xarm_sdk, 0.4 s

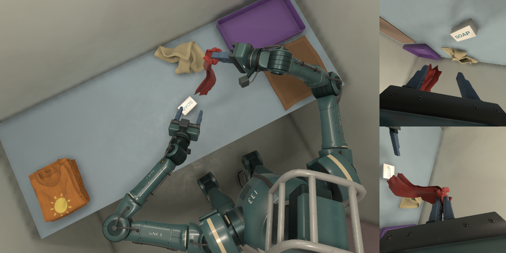R 571 -38 1200, 61 60 -52, 38 36 85, 5. L 479 98 982, 62 -59 -51, 62 77 -13, 70. Base. Camera 302 196 2061, 12 -6 -99, -44 -90 0
right.set_servo_cartesian([570.6, -37.9, 1199.7, 121.7, -0.4, 134.2])
right.set_gripper_position(39)
left.set_servo_cartesian([478.9, 98.0, 982.0, -165.2, 58.1, 153.7])
left.set_gripper_position(539)
base.move(0.0, 0.0, 0.0)

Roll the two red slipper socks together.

right.set_servo_cartesian([590.7, -36.3, 1207.2, 119.2, -0.3, 135.8])
right.set_gripper_position(0)
left.set_servo_cartesian([481.2, 87.9, 985.8, -175.6, 59.4, 140.5])
base.move(0.0, 0.1, 0.0)
